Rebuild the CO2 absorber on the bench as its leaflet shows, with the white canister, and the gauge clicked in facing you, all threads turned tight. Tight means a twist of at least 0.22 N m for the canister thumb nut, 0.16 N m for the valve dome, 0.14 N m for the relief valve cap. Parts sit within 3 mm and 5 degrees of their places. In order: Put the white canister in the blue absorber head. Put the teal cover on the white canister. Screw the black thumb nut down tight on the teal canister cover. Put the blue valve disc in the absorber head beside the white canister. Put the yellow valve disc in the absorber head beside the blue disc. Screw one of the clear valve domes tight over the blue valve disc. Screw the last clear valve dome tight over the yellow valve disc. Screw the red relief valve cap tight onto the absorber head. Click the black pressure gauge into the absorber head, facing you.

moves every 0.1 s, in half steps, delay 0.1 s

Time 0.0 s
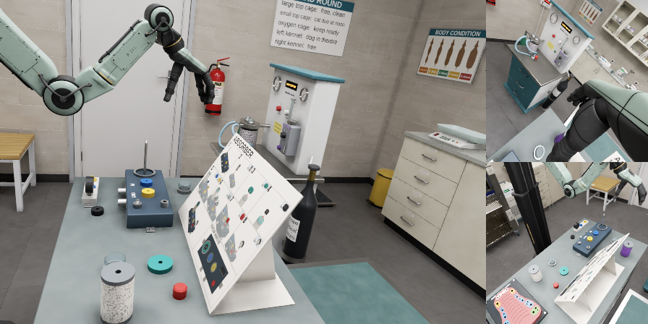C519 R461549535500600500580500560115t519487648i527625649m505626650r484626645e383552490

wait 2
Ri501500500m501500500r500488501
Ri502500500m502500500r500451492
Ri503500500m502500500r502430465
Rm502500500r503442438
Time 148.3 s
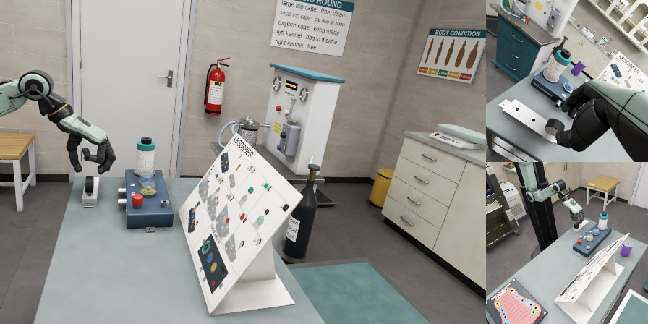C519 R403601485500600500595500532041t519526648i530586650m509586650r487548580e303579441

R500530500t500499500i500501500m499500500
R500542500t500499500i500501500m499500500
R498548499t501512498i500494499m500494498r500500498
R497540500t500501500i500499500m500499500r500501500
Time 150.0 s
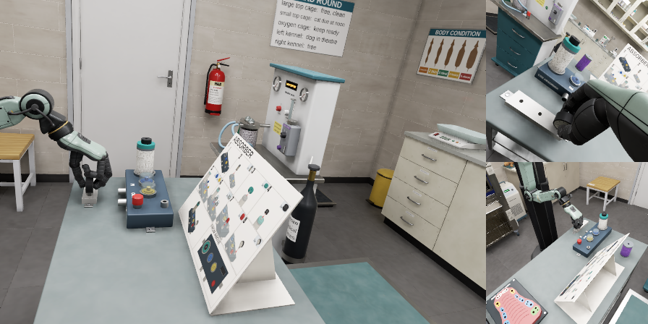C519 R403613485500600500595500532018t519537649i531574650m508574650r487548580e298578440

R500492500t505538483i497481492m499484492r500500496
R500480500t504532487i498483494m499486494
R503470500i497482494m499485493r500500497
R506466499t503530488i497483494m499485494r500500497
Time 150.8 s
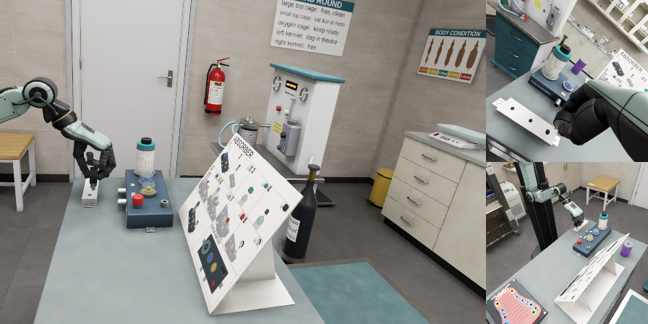C519 R407604484500600500595500532014t519540648i530572650m509573649r487549572e305579443

R613454471500502500500t502518494r500501497
R617450469t502517495i499490497m499492497
R616450471t502520493i498490496m499491496r500501498
R613452471t502522493i498489496r500501499
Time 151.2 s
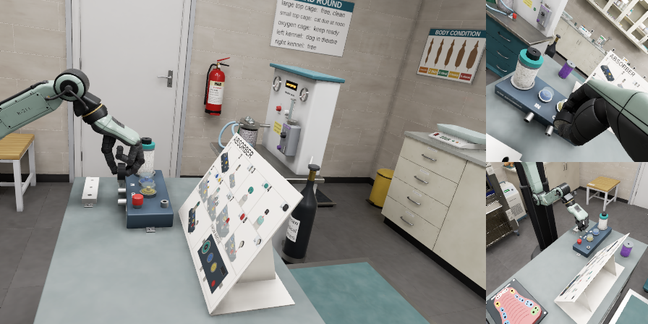C519 R431595478499600500595501532015t519539648i531572650m508573649r487550569e329577448

R604460472
R592474476t503524492i498488496m500489496
R573506481m500489495
R551544488
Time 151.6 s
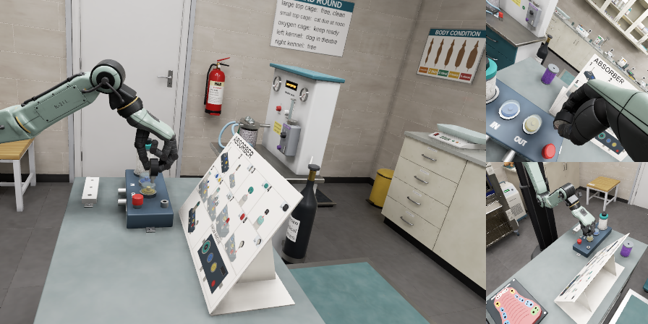C519 R456587471499600500595501532014t519539648i531572650m508573649r487551568e355569449

R528556493t503523492
R510546497
R500530500
hold
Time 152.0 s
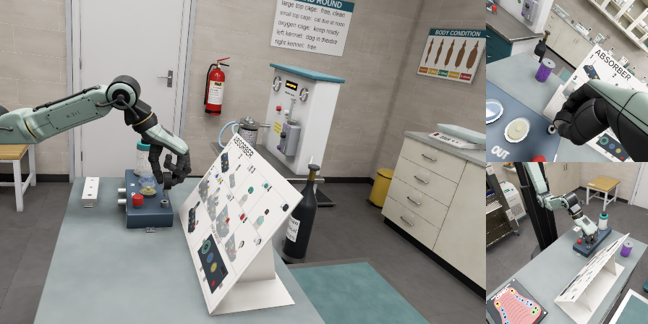C519 R462597470499600500595501532014t520539648i531572650m509573649r487551568e355569448

Rt503522492m499490496
hold
hold
R497504500500502497500
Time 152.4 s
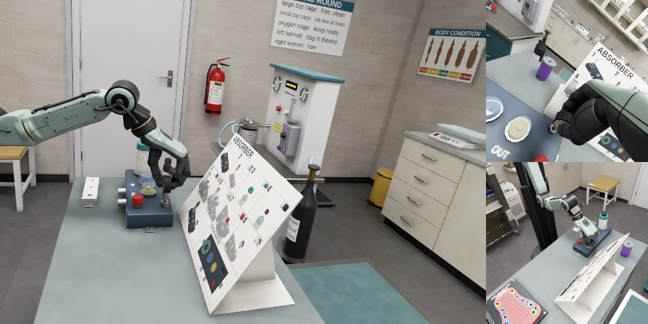C519 R462598470500600500595500532014t520539648i531572650m509573649r487551568e354569448

R496508502500504497500
R496510502500504497500
R500512500
hold
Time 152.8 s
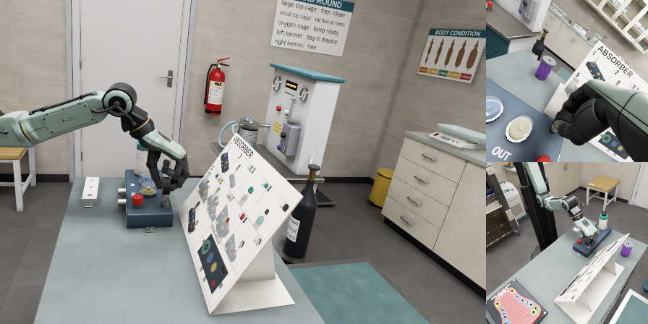C519 R461599470502600500596498529014t520539648i531572650m509573649r487551568e352570449

R500504500
hold
hold
R500504500
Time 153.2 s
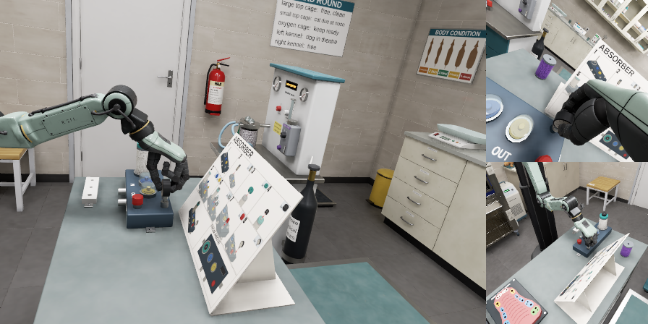C519 R462600470502600500596498529014t520539648i531572650m509573649r487551568e352570449

R500508500
R498512499
R500514500
R500516500
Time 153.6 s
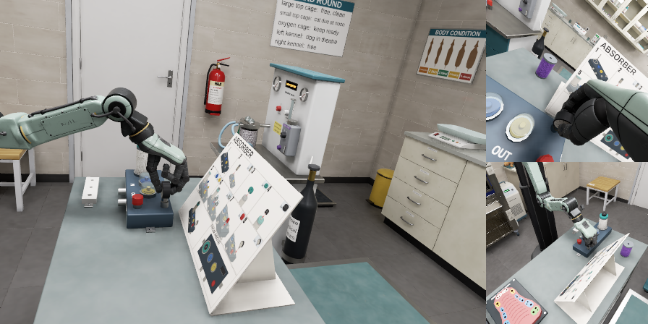C519 R462602470502600500596498529014t520539648i531572650m509573649r487551568e351570448

R498522499
R498528499502500501500t503523492m499489495
R498534499t503525491i498487495
R498538499t503528490i497486495m499488495
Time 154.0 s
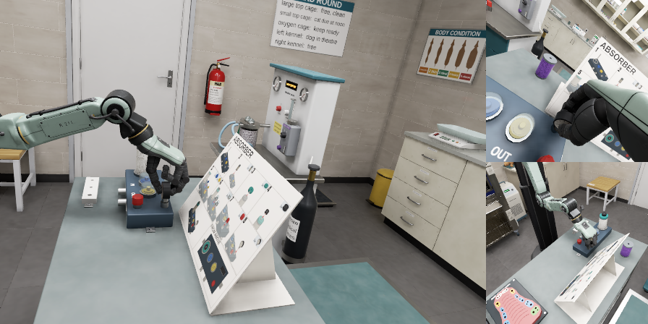C519 R462603470503600501596496529014t520539648i531571649m508572648r487551568e351570448

R497540500t504531488i497485495m499487495
Rt504533486i497484494m499486494
Rt504534486
hold
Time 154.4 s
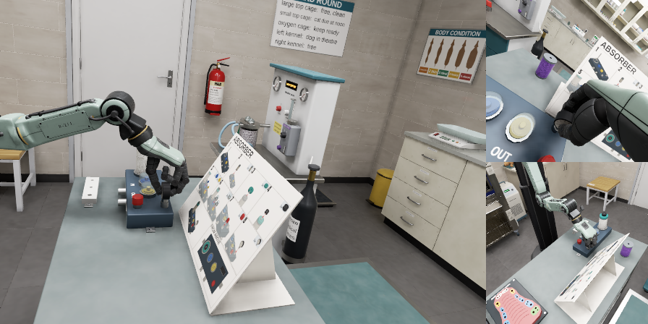C519 R462603470504600501596496529014t519539648i530571649m508572648r487551568e351571448

Ri497483494
R498534499
R498526499t504533487i498484494
R498518499t504532488m499487495
R498510499t504531488i498485495
R497502500t504530489i497486495m499488495
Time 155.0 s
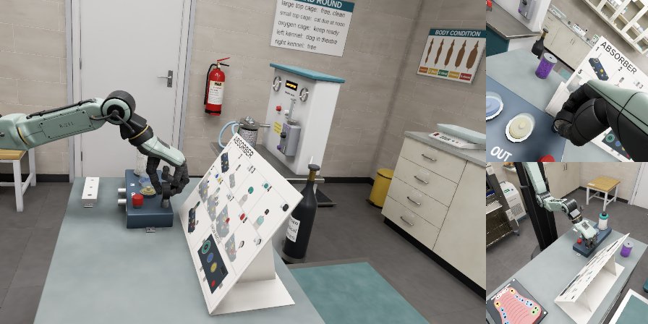C519 R462603470503600501596497529014t519539648i531571649m508572648r487551568e351571448

R497498500t503528489i497487495
R499498502t503526490i498487495m499489495
Rt503525492m499489496
Rt503524492i498488496m499490496
hold
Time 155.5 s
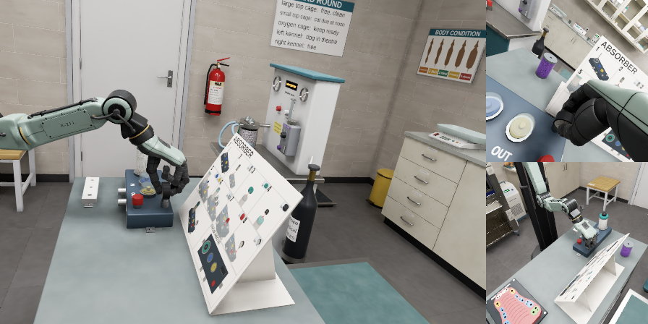C519 R462603470502600500596498529014t519539648i530572650m508573649r487551568e351570448

R498498499t503523492i498489496
Rt502517495i499492497m500493497
R498500499t501506499i500497499m500497499
R498502499t500499500i500501500m500501500
hold
R499500502t500499500
R499490502i500501500m500501500
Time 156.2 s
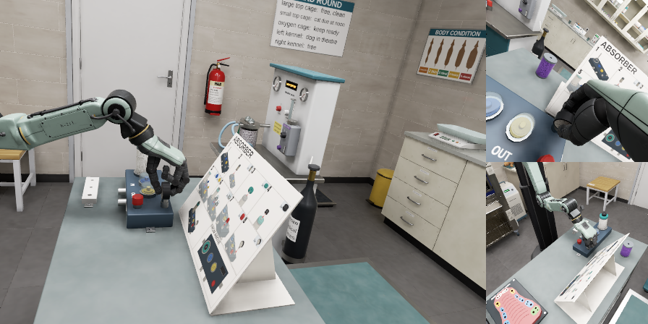C519 R462603470502600500596498529018t519537649i531574650m508575649r487551568e351570448

R500476500t500497500i500503500m500503500
R500456500t500494500i500507500m500507500r500499503
R498440499t500491500i500510500m500510500r500498507
R494442498t500490500i500511500m500511501r500497508
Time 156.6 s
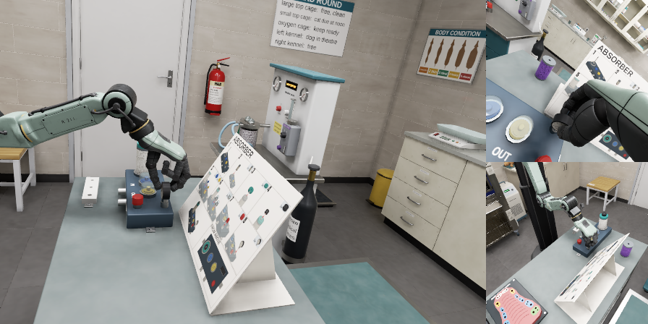C519 R461596470502600500596498529028t519533649i531579650m508580649r487550569e353569448

R484450498t500489500i500511500m500511501r500499507
R465452497t500489500i500511500m500511500r500500505
R448452494m500507500r500500503
R440454494r500500502
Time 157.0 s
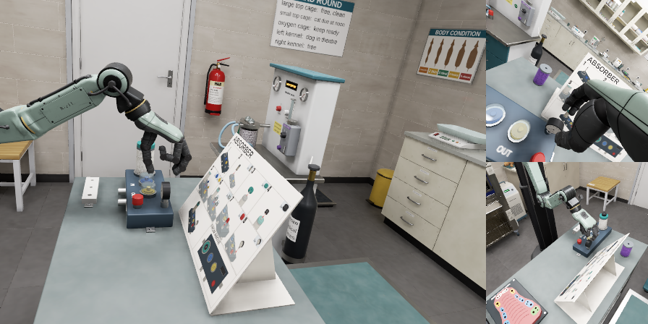C519 R458586470502600500596498529052t519521649i531592650m508593650r487549578e353569448

R443456493
R456466495
R472480497
R488492499
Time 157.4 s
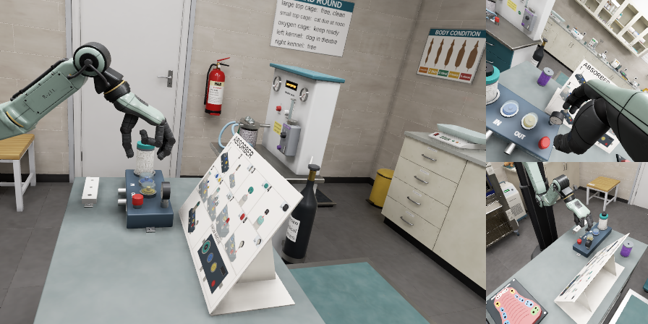C519 R445576468503600500596497529060t519517649i531595650m508596650r487549580e348572448

hold
hold
R498500499
hold
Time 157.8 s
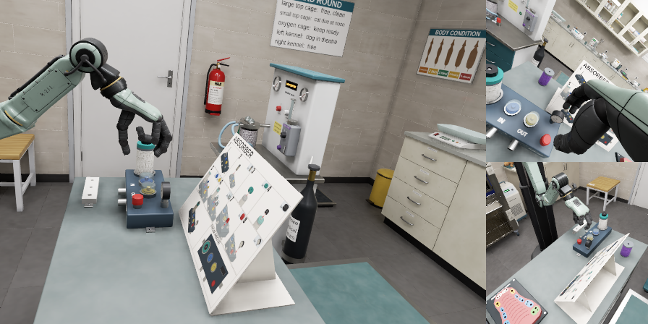C519 R444575468502600500596498529060t519517649i531595650m508596650r487549580e348572448

R500500500
hold
hold
hold
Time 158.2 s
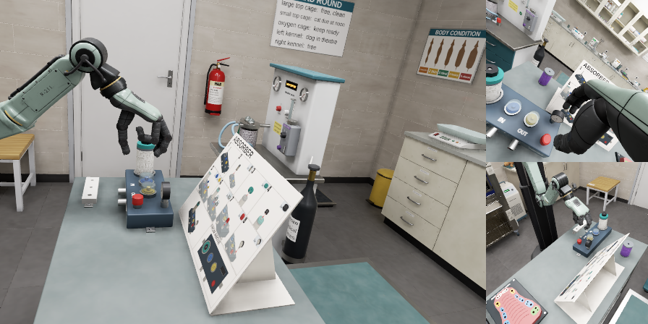C519 R444575468502600500596498529060t519517649i531595650m508596650r487549580e348572448

hold
hold
hold
hold
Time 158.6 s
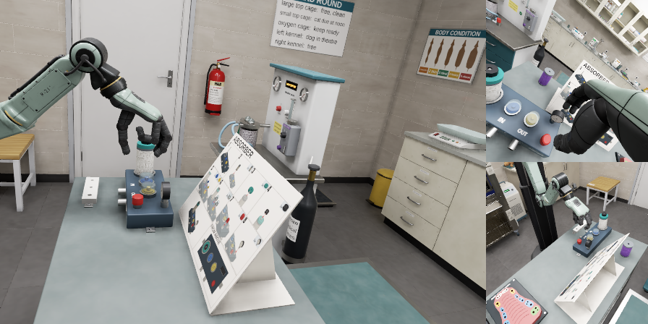C519 R444575468502600500596498529060t519517649i531595650m508596650r487549580e348572448

done
